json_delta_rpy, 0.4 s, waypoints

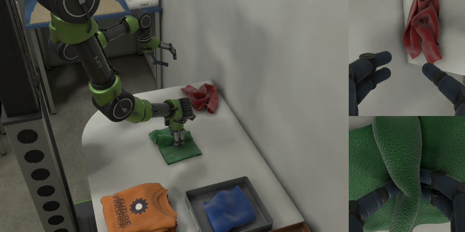R 420 -3 20, 1 -2 -100, 8 -100 2, 15, tips 0 -15 142, 12 17 144, -12 17 144. L 488 307 224, 72 -20 -67, -65 17 -74, 39, tips 0 28 146, 12 -27 147, -12 -28 147. Base. Camera 61 -1103 1152, 23 72 -65, 95 -30 0

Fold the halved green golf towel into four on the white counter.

{"right": {"position": {"x": -0.1, "y": -0.1, "z": -1.4}, "rotation": {"roll": 0.0, "pitch": 0.1, "yaw": 0.0}, "grip": 0.52, "thumb": {"thumb_x": 0.0, "thumb_y": -27.3, "thumb_z": 3.4}, "index": {"index_x": 0.0, "index_y": 24.6, "index_z": 2.5}, "middle": {"middle_x": 0.0, "middle_y": 24.6, "middle_z": 2.5}}, "left": {"position": {"x": 0.3, "y": 0.0, "z": -0.3}, "thumb": {"thumb_x": 0.0, "thumb_y": 0.1, "thumb_z": 0.0}, "index": {"index_x": 0.0, "index_y": 0.3, "index_z": -0.1}, "middle": {"middle_x": 0.0, "middle_y": 0.5, "middle_z": -0.1}}}
